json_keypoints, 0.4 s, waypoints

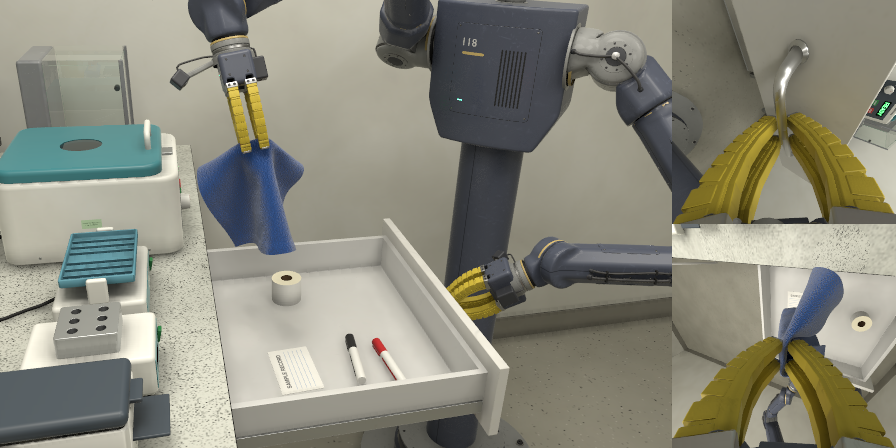R 660 -237 404, 15 37 -92, -73 -59 -35, 4. L 366 39 31, 28 -79 -54, 39 -42 82, 7. Camera 1481 340 729, -81 -41 -42, -47 88 4
{"right": {"points": [641.8, -280.8, 514.1, 668.3, -229.7, 408.2, 650.7, -244.1, 399.6]}, "left": {"points": [333.3, 134.1, 96.5, 371.6, 33.2, 42.4, 361.2, 44.6, 20.5]}}

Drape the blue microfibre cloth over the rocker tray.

{"right": {"points": [686.4, -304.4, 523.9, 735.0, -269.0, 419.2, 717.3, -284.9, 408.8]}, "left": {"points": [333.8, 134.0, 96.5, 370.5, 34.3, 39.7, 362.7, 42.8, 23.3]}}
